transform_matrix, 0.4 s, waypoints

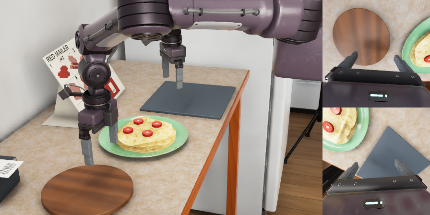R 507 -210 120, 0 0 -100, 68 -73 -1, 110. L 516 261 98, 0 0 -100, -3 -100 0, 110. Base. Camera -18 1105 644, 36 -84 -41, -92 -38 -3
right matrix: 0.731 0.683 -0.004 0.507 0.683 -0.731 0.004 -0.210 0.000 -0.006 -1.000 0.120; gripper: 0.110
left matrix: 1.000 -0.031 0.001 0.516 -0.031 -1.000 0.000 0.261 0.001 0.000 -1.000 0.098; gripper: 0.110
base: 0.000 0.000 0.000

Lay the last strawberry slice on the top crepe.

right matrix: 0.729 0.684 -0.004 0.507 0.684 -0.729 0.000 -0.212 -0.003 -0.002 -1.000 0.120
left matrix: 1.000 -0.032 0.002 0.517 -0.032 -1.000 0.000 0.261 0.002 0.000 -1.000 0.098
